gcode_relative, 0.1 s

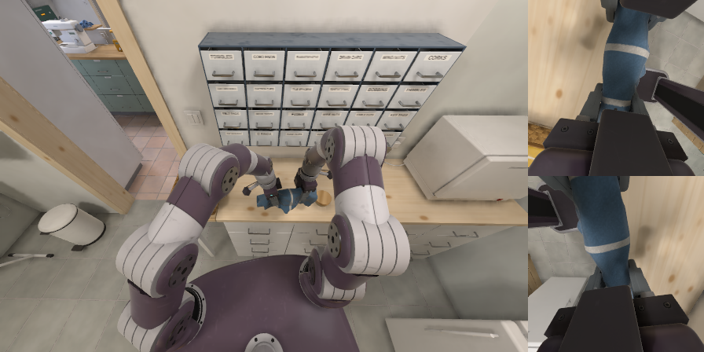R 401 -261 169, 0 7 -100, 100 0 0, 44. L 401 -139 171, 0 -24 -97, -100 0 0, 46. Base. Head -11 52. Camera 17 -17 829, 61 -12 -78, -20 -98 0

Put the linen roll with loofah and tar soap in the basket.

T1 G91 G1 X0.0 Y0.0 Z0.0 A0.0 B0.0 C0.0 S41.0
T2 G91 G1 X0.0 Y0.0 Z0.0 A0.0 B0.0 C0.0 S43.2
M100 (base) 1.2 1.7 0.8
